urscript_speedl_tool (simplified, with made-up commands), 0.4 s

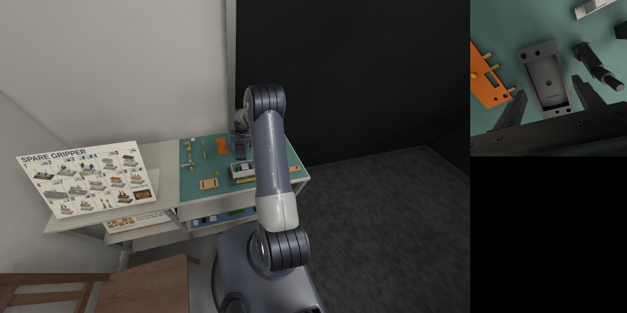R 38 690 610, 0 100 0, 100 0 6, 73. Base. Head -13 52. Camera 732, 1 79 62, 100 -1 0

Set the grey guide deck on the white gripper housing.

speedl(in_tool([-0.001, -0.001, 0.044, 0.00, 0.00, 0.00]), a=5)
rq_move(87)
set_base([0.000, 0.000, 0.000])
set_head([0.00, 0.00])
